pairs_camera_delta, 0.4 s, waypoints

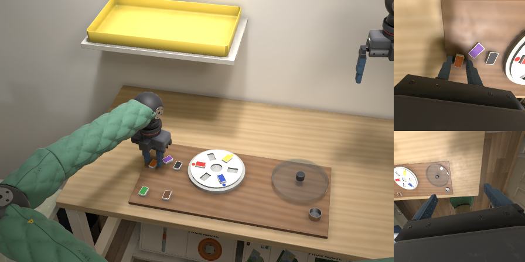R 454 -129 1185, 3 74 67, 100 3 -7, 110. L -132 90 1487, 2 74 67, 90 28 -34, 33. Camera 1096, -2 -74 -67

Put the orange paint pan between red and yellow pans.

R: position x=+0 y=+0 z=+0 rotation rx=+0.1 ry=+0.0 rz=+0.0 | L: position x=+0 y=+4 z=+3 rotation rx=+0.4 ry=+0.0 rz=-0.1
